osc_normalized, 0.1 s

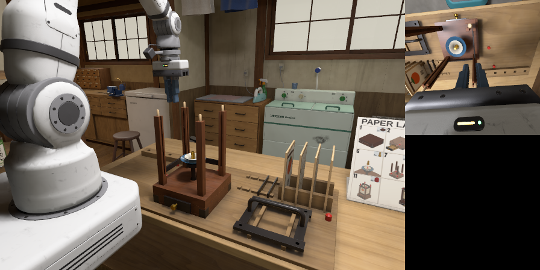R 487 45 353, 1 -2 -100, -1 100 -2, 14. Base. Camera -166 -444 482, 83 48 -30, 50 -87 -2

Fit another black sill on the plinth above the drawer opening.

[0.099, -0.083, 0.058, 0.012, 0.001, 0.001, 0.75, 0.000, 0.000, 0.000]
